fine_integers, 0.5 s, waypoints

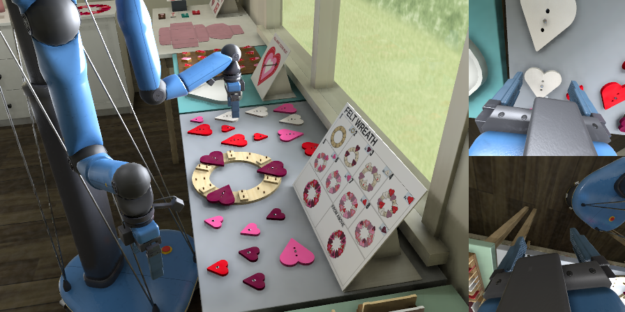R 301 -419 67, 0 0 -100, -72 70 0, 90. L 332 435 41, 0 0 -100, 35 -94 0, 94. Base. Camera 670 -1087 795, -19 83 -53, 98 19 -4
30113,-41892,6681,12191,-28928,-26,9043,33194,43462,4108,30899,5594,6,9400,0,0,0

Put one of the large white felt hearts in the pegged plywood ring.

30113,-41909,6669,12191,-28929,-30,9043,32498,44063,1712,30901,5605,10,9400,4,0,-1
